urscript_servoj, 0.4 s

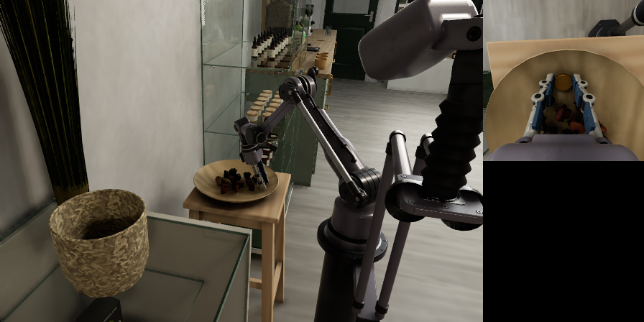R joints 47 59 135 -17 104 -46, 301 -420 776, -37 -2 -93, 5 100 -4, 33. Camera 102 781 1464, 21 -87 -44, -97 -24 3
servoj([0.8186, 1.0273, 2.3631, -0.2985, 1.8138, -0.7986])
rq_move(175)

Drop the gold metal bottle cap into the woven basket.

servoj([0.8137, 0.9230, 2.2849, -0.2974, 1.8152, -0.7937])
rq_move(197)
